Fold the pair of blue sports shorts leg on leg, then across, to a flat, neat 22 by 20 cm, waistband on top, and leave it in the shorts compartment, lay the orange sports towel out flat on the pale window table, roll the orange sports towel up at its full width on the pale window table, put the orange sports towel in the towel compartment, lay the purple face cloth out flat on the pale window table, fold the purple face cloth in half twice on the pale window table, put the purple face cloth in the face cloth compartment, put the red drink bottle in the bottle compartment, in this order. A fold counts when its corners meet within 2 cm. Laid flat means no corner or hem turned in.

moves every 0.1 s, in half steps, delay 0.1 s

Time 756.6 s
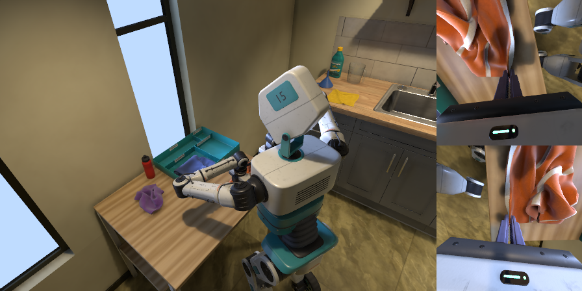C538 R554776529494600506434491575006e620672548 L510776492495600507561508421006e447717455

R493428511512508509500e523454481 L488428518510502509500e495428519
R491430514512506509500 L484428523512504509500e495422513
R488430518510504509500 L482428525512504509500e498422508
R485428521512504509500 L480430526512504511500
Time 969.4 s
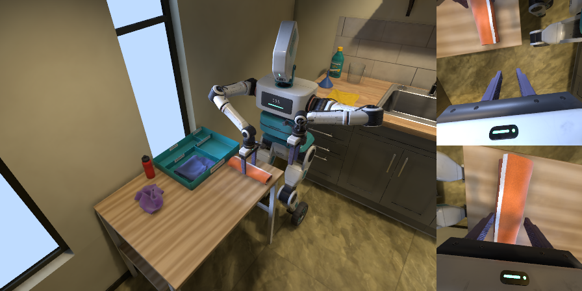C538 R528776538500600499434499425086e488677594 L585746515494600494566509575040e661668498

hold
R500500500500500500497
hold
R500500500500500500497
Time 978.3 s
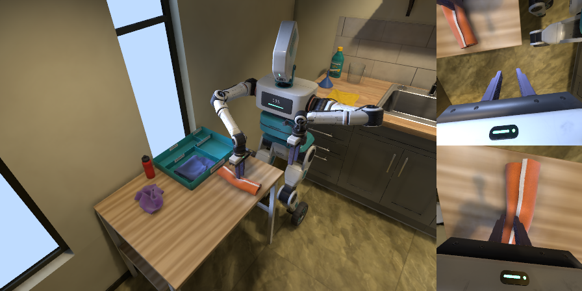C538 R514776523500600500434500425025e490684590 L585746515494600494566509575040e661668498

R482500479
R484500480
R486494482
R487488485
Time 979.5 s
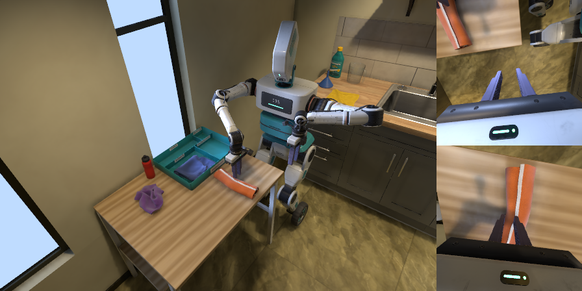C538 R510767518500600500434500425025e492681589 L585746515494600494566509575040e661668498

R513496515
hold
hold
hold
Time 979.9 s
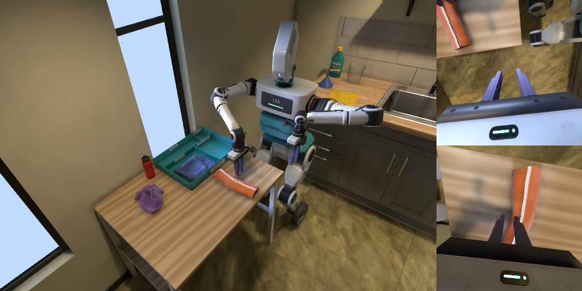C538 R513766521500600500434500425025e490680591 L585746515494600494566509575040e661668498

R494502490
R486502482
R485500478
R485500478
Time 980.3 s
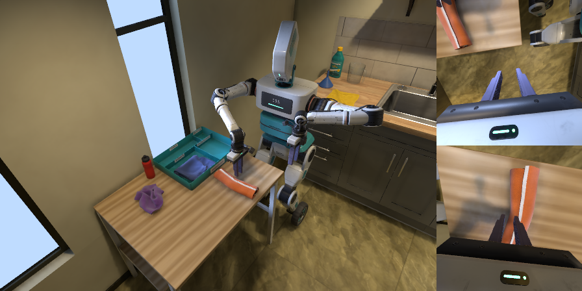C538 R511767519500600500434500425025e491681589 L585746515494600494566509575040e661668498

R482500479
R482502479
R482502479
R483502478
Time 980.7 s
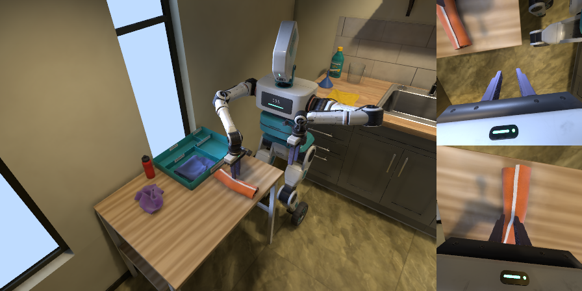C538 R507767515500600500434500425025e494683587 L585746515494600494566509575040e661668498

R483504478
R480508479
R482510481
R487512485
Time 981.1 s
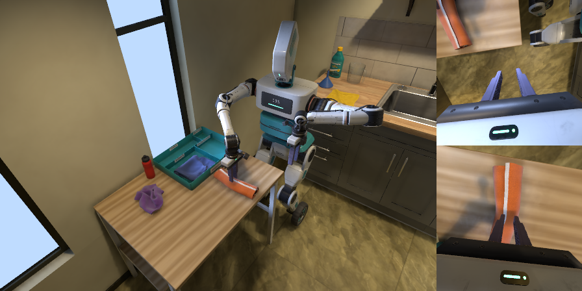C538 R503768510500600500434500425025e497687583 L585746515494600494566509575040e661668498

R492518490
R495522495
R502522500
R507518506
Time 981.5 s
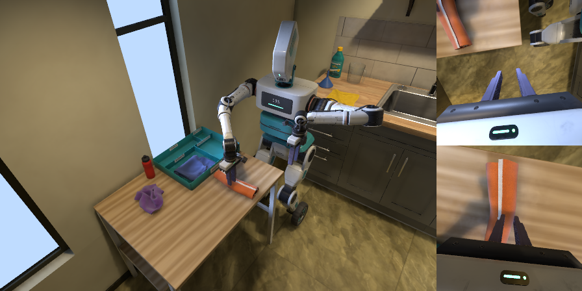C538 R501772508500600500434500425025e500690581 L585746515494600494566509575040e661668498

R511510513
R514504520
R516500520
R518500521
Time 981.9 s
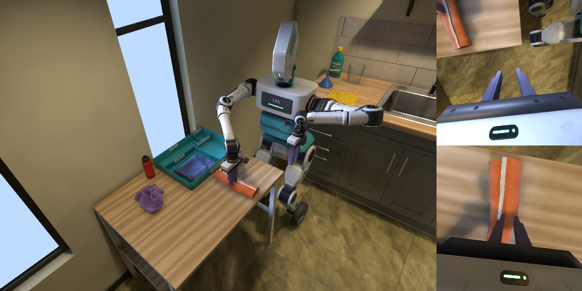C538 R504774510500600500434500425025e497690583 L585746515494600494566509575040e661668498

R518500521e489480512
R518500521500500498500e489482512
R518500521
R520500521
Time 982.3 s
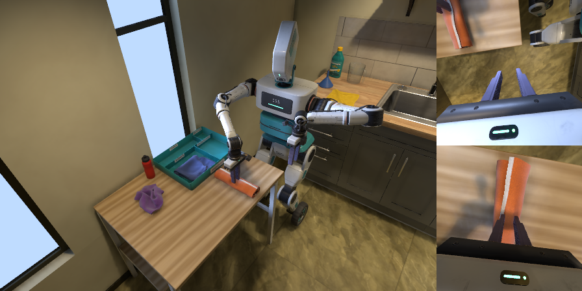C538 R507774515500600500434500425025e494686586 L585746515494600494566509575040e661668498

R518496519
R514494518
R509486512
R505478505500500500505
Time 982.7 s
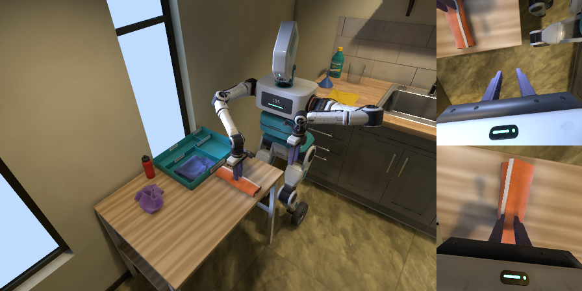C538 R511774519500600500434500425025e492684588 L585746515494600494566509575040e661668498

R500474500
R497474497500500500535
R494476492
R490478490
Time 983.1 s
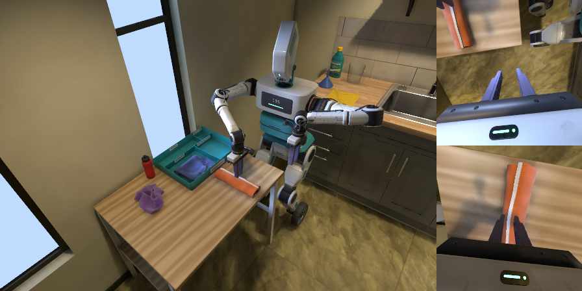C538 R512769520500600500434500425025e491681589 L585746515494600494566509575040e661668498

R496488493
hold
R500500500
hold
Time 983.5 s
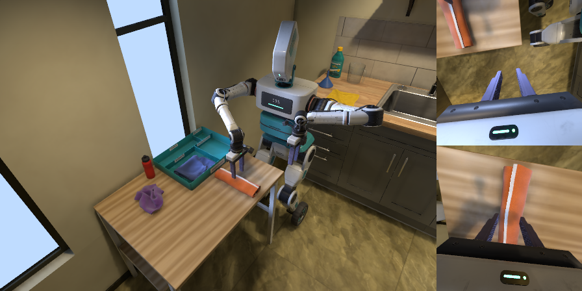C538 R510765518500600500434500425060e492680589 L585746515494600494566509575040e661668498

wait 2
R497504495500500500532
R492510492502498500540
R492518492502496500540
R494524492500496500540
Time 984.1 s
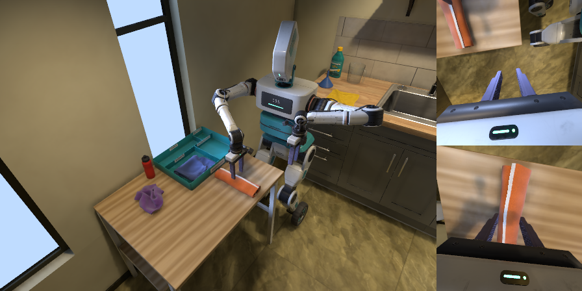C538 R509766517500600500434500425060e493681588 L585746515494600494566509575040e661668498

R497532495500498500540
R499536498500498500521
R499536498
R498536500
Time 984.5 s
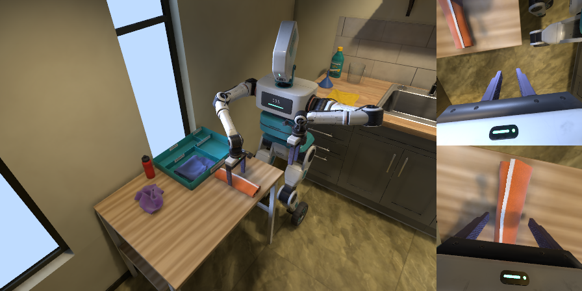C538 R509773516500600501436501423112e494686586 L585746515494600494566509575040e661668498

R500536500
R500532500
R500520500
hold
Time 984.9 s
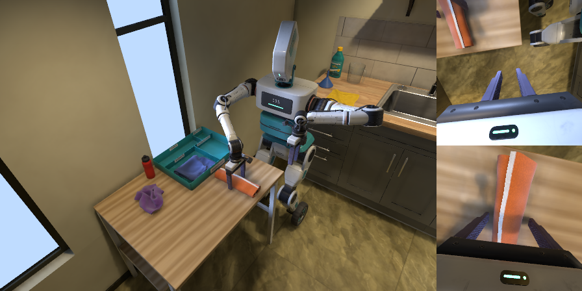C538 R508781516500600501436501423112e494690586 L585746515494600494566509575040e661668498

hold
hold
R500498500498500500482
R500498500498500500468
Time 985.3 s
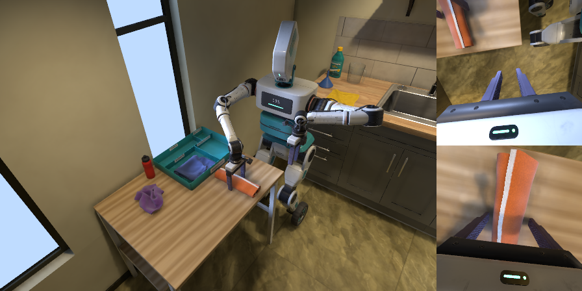C538 R509781516500600500436500423112e494690585 L585746515494600494566509575040e661668498

hold
hold
hold
hold
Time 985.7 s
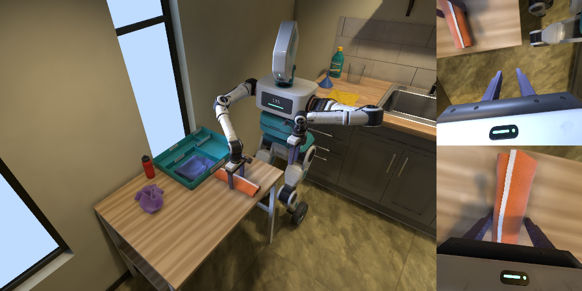C538 R508781516500600500436500423082e493690586 L585746515494600494566509575040e661668498

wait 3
R500500500500500500490
R500500500500500500490
R500498500500500500490
R500496500
R500494500500500500490
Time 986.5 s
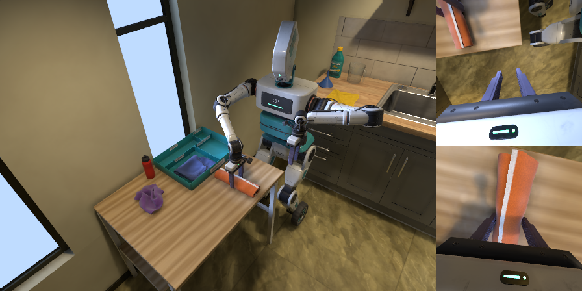C538 R509781516500600500436500423070e493690586 L585746515494600494566509575040e661668498

R500494500500500500490
R500492500500500500490
R500490500500500500490
R502490500500500500490
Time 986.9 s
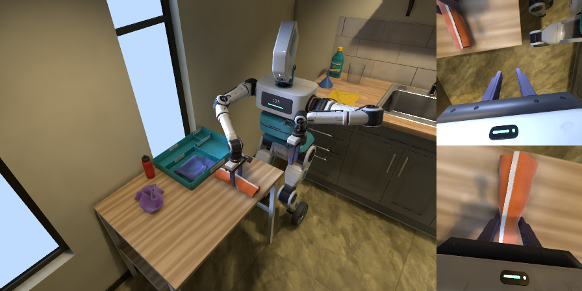C538 R508779516500600500436500423051e493689586 L585746515494600494566509575040e661668498

R500490500500500500490
R500492500500500500490
R500492500500500500490
R500492500500500500490
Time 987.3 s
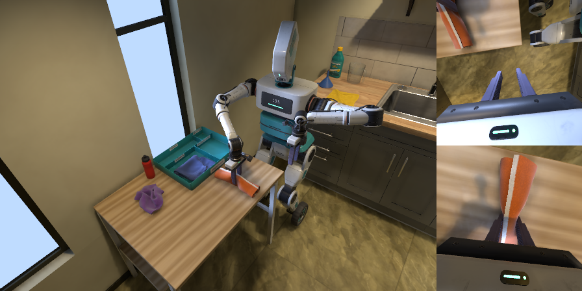C538 R509777516500600500436500423032e493688586 L585746515494600494566509575040e661668498

R498494500500500500490
R498498500500500500490
R500500500500500500490
R500500500
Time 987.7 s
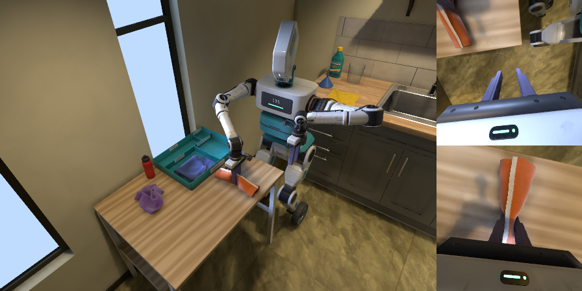C538 R509776516501600500436500423024e493687587 L585746515494600494566509575040e661668498

hold
R500500500500500502491
hold
hold
hold
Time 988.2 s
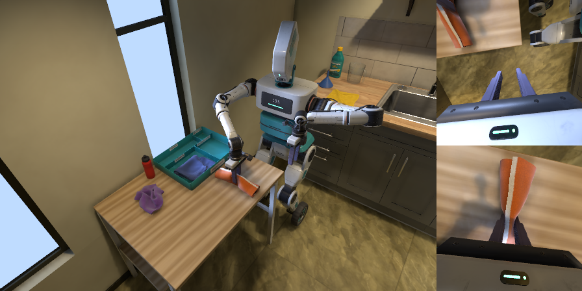C538 R509776516500600500436500423024e493687586 L585746515494600494566509575040e661668498

R500482500
R500466500
R500460500
R501460502
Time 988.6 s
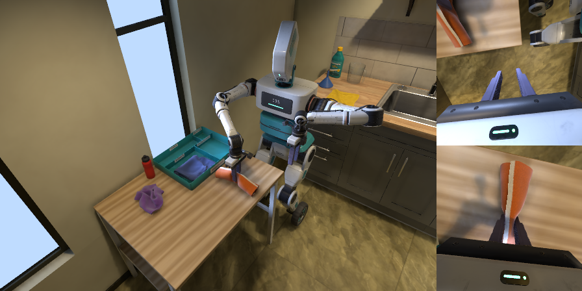C538 R509772516500600500436500423024e493685587 L585746515494600494566509575040e661668498

R501460502
R500462502500502500500
R499462504500504500500
R499462504500506500500
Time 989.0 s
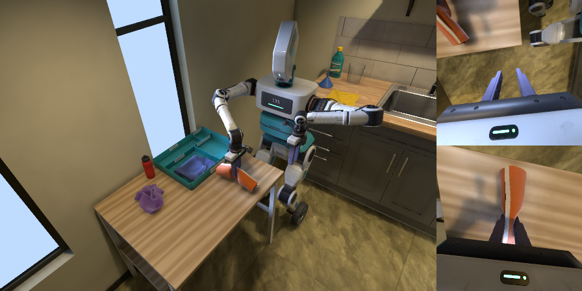C538 R509764516500600500436500423024e492681588 L585746515494600494566509575040e661668498

R499462506500506500500e500472510
R498464510500506500500
R495462511498508501500
R495462511498508501500
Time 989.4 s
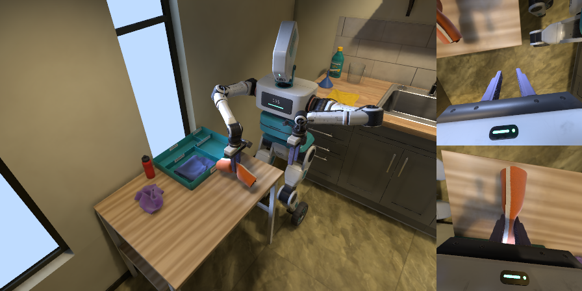C538 R508755518500600499432499426024e492675590 L585746515494600494566509575040e661668498

R495464513500506502500
R495466513500506500500
R498480510500504500500
hold
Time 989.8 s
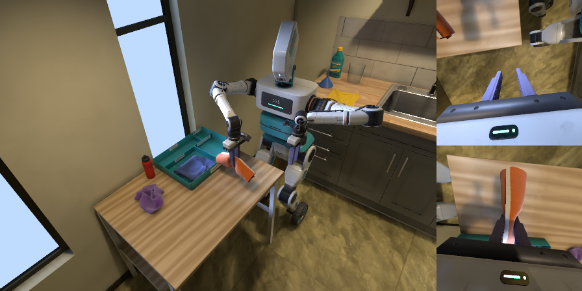C538 R507747521499600498429498430024e490670594 L585746515494600494566509575040e661668498

R500500500
hold
hold
hold
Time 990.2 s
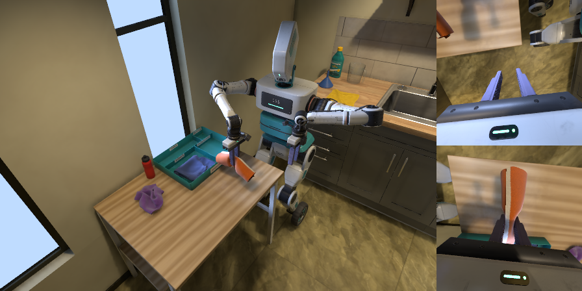C538 R507747521499600499429498430024e490670595 L585746515494600494566509575040e661668498

hold
hold
R478492513500512502500
R457484527497522503500
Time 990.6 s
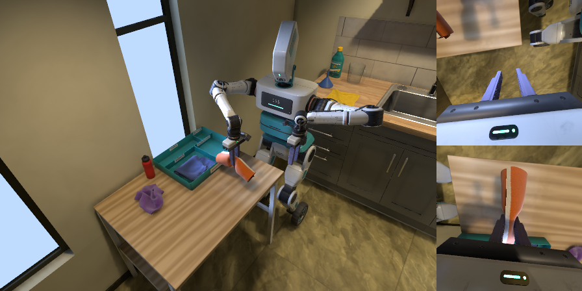C538 R507747522499600499428498431024e490670595 L585746515494600494566509575040e661668498

R449482533497524503500
R449484533499522504500
R452488532499524504500
R452492532499524504500
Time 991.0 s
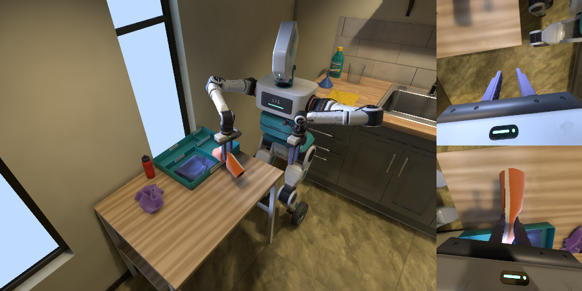C538 R496743529496600497417495445024e485667603 L585746515494600494566509575040e661668498

R451496534499524504500
R452498532499526504500e486488534
R452498530499526504500
R454498532501524504500
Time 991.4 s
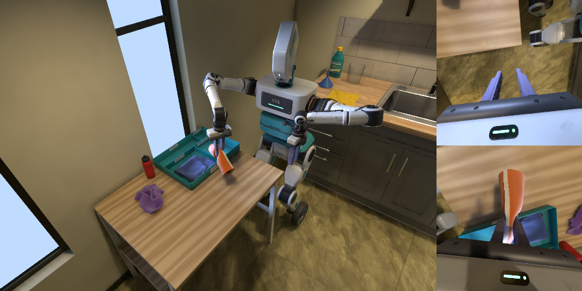C538 R485742536493600497407493463019e481665611 L585746515494600494566509575040e661668498

R452498532501524504500
R452498532499526504500
R454498532499526504500
R454500532499526504500
